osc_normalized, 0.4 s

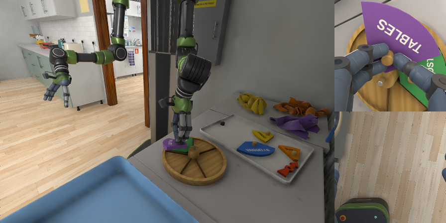R 571 -261 94, 45 -2 -89, 6 -100 5, 126, tips 0 -75 146, 12 74 147, -12 74 147. L 536 418 99, 39 16 -91, -55 -75 -37, 4, tips 0 11 145, 12 -10 146, -12 -11 146. Base. Camera 949 590 417, -79 -42 -44, -49 87 3

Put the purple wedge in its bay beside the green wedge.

[0.000, 0.000, 0.000, 0.000, 0.000, 0.000, -1.00, 0.000, 0.000, 0.000, 0.000, 0.000, 0.000, 0.000, 0.000, 0.000, 0.050, 0.045, -0.079, -0.240, 0.202, 0.344, 1.00, 0.000, 0.000, 0.000, 0.000, 0.000, 0.000, 0.000, 0.000, 0.000, 0.000, 0.000, 0.000]
